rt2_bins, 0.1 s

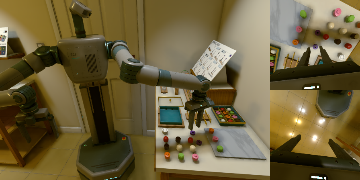R 465 -237 78, 0 0 -100, 0 100 0, 128. L 555 575 58, 0 0 -100, 22 -98 0, 42. Base. Camera 1152 160 635, -88 14 -45, 18 98 -6

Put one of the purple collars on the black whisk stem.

0 128 128 128 128 128 128 0 128 128 120 129 128 128 172 128 128 128
